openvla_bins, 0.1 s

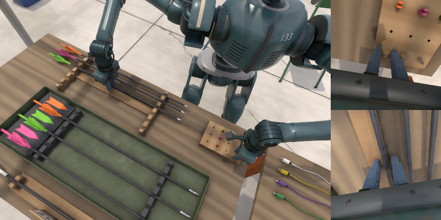R -250 -114 837, -8 49 87, 46 -75 48, 22. L 278 172 707, -9 50 86, 46 -75 48, 20. Base. Camera 1517, 9 -49 -87

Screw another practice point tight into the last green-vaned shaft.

128 128 128 128 128 128 51 128 129 129 128 128 128 47 128 128 128
